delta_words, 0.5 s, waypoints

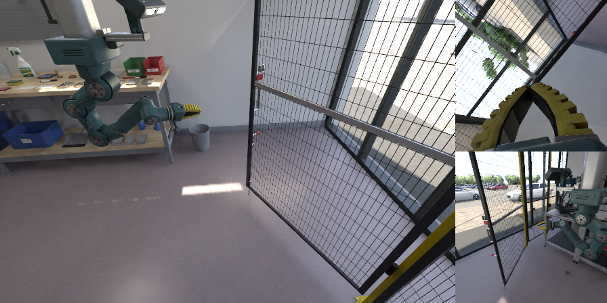R -151 435 933, 84 17 52, -42 81 41, 0. Base. Camera 1474, -1 59 80, 100 2 0

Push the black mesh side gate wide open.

R right 1 tipaway 0 open 1 B637518412
